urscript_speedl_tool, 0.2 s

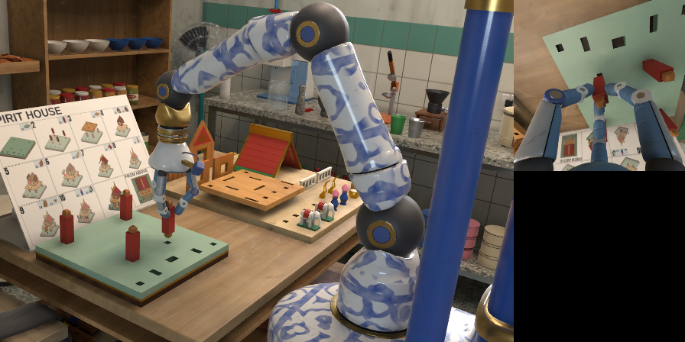R -148 446 1094, -1 100 0, -98 -1 -22, 19, tips 0 -18 146, 15 8 146, -16 9 146. Base. Camera 555, 2 30 95, 100 -8 0

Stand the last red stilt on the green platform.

speedl(in_tool([0.000, 0.001, 0.003, -0.02, 0.00, 0.00]), a=5)
rq_move(246)
set_thumb([0.000, 0.000, 0.000])
set_index([0.000, 0.000, 0.000])
set_middle([0.000, 0.000, 0.000])
set_base([0.000, 0.000, 0.00])
